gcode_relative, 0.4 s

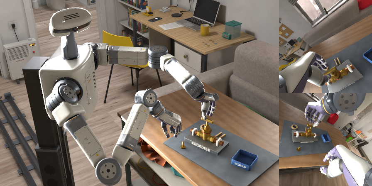R 501 -140 182, 0 0 -100, 99 16 0, 8, tips 15 30 125, 16 62 126, 6 44 74, -10 40 66, -22 39 59. L 655 40 171, 0 0 -100, -56 -83 0, 23, tips 15 -28 124, 21 -66 125, 4 -66 125, -12 -67 122, -27 -69 109. Base. Camera 584 -1467 1148, -14 86 -49, 99 13 -4

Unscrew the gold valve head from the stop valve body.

T1 G91 G1 X0.8 Y1.4 Z-0.1 A-0.2 B0.4 C-0.1 S8.1
T2 G91 G1 X-0.2 Y-0.1 Z-2.7 A0.0 B0.0 C0.0 S23.7
T2 M100 (ring) 0.0 1.0 0.0
T2 M100 (little) 0.0 0.9 0.0
